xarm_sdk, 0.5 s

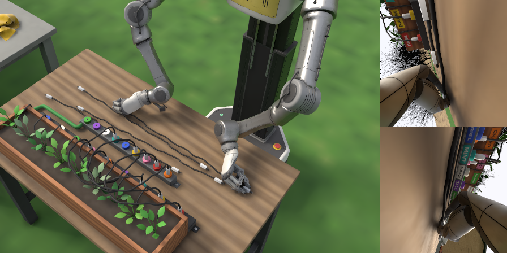R 569 -347 11, -5 -90 -44, 100 -4 -3, 1, tips 16 38 134, 17 63 135, 7 47 77, -11 43 68. L 578 325 11, 0 90 -44, -100 2 3, 1, tips 17 -39 134, 17 -65 136, 7 -48 77, -11 -43 69. Base. Camera 1364 639 1340, -52 -38 -77, -61 79 2
right.set_servo_cartesian([569.0, -347.1, 10.6, -176.4, 63.8, 90.7])
right.set_gripper_position(11)
right.move_thumb(16.5, 37.7, 133.5)
right.move_index(17.0, 63.3, 134.8)
right.move_middle(6.9, 47.4, 76.9)
right.move_ring(-10.8, 43.3, 68.3)
left.set_servo_cartesian([577.8, 325.5, 10.6, 176.5, 63.8, -94.1])
left.set_gripper_position(11)
left.move_thumb(16.7, -38.9, 133.6)
left.move_index(16.7, -65.2, 135.6)
left.move_middle(6.9, -47.7, 77.4)
left.move_ring(-10.5, -43.4, 69.4)
base.move(0.0, 0.0, 0.0)

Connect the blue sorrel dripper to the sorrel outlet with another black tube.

right.set_servo_cartesian([566.9, -338.8, 40.4, -175.3, 63.4, 91.8])
right.set_gripper_position(4)
right.move_thumb(17.5, 55.8, 127.1)
right.move_index(20.4, 43.8, 127.2)
right.move_middle(7.0, 47.6, 71.1)
right.move_ring(-10.8, 44.5, 62.3)
left.set_servo_cartesian([575.5, 316.8, 41.1, 175.7, 63.6, -94.8])
left.set_gripper_position(2)
left.move_thumb(17.3, -53.2, 128.9)
left.move_index(19.8, -47.6, 129.2)
left.move_middle(7.0, -47.9, 71.8)
left.move_ring(-10.5, -43.9, 63.6)
base.move(-0.1, -0.1, 0.0)
